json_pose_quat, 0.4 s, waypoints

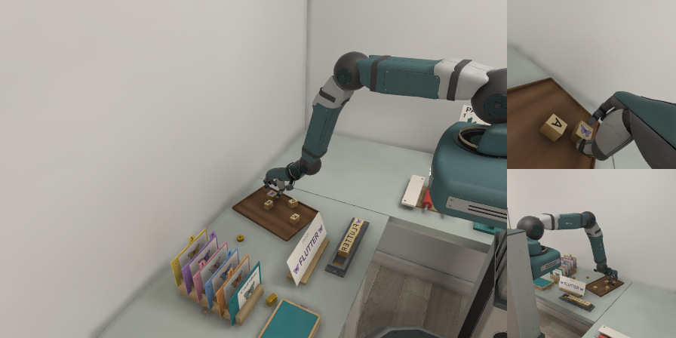R 670 -116 35, 21 -3 -98, 95 -22 21, 19, tips 16 24 124, 15 71 125, 6 44 63. Camera 146 840 847, 45 -71 -54, -86 -50 -6
{"arm": {"position": [0.670, -0.116, 0.035], "rotation": [0.079, 0.778, 0.619, 0.072], "gripper": 0.019, "thumb": [0.016, 0.024, 0.124], "index": [0.015, 0.071, 0.125], "middle": [0.006, 0.044, 0.063]}}

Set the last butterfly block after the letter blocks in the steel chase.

{"arm": {"position": [0.670, -0.116, 0.048], "rotation": [0.076, 0.778, 0.619, 0.069], "gripper": 0.026, "thumb": [0.016, 0.018, 0.124], "index": [0.015, 0.074, 0.125], "middle": [0.006, 0.043, 0.073]}}
